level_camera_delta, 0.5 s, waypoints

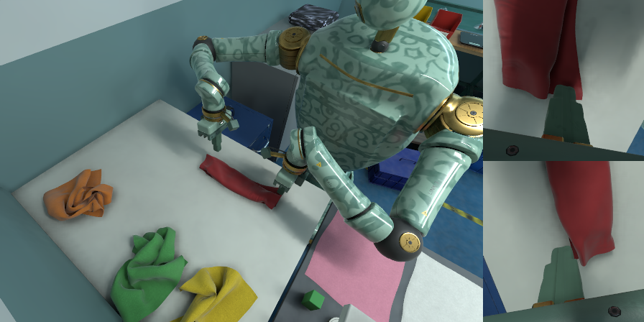R -60 558 482, 2 99 -15, -56 -11 -82, 0. L 150 601 346, -9 99 -6, 57 10 82, 0. Base. Camera 1405, 3 79 61, 100 -4 0

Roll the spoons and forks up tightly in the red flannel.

R529520493498500503500 L465500520496498507500
